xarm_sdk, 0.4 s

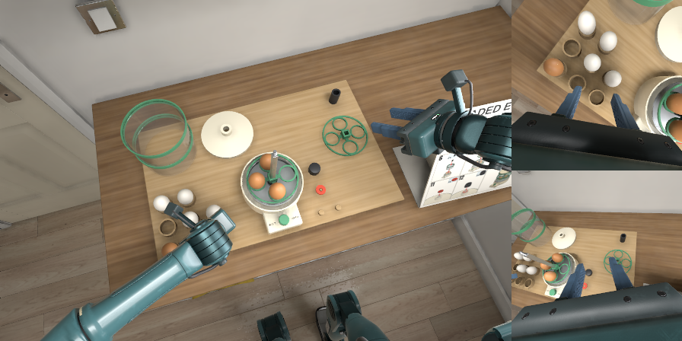R 518 -198 1158, 67 26 -69, 36 -93 0, 44. L 446 225 981, 31 12 -94, 42 -91 2, 55. Base. Camera 293 134 1682, 35 -8 -93, -28 -96 -2
right.set_servo_cartesian([518.0, -198.0, 1157.8, -179.8, -46.1, 21.2])
right.set_gripper_position(342)
left.set_servo_cartesian([445.7, 225.1, 981.2, 178.9, -19.6, 24.9])
left.set_gripper_position(423)
base.move(0.0, 0.0, 0.0)

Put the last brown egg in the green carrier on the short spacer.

right.set_servo_cartesian([518.1, -197.8, 1157.6, -179.8, -46.0, 21.2])
left.set_servo_cartesian([439.9, 316.1, 961.6, 179.7, -10.4, 36.6])
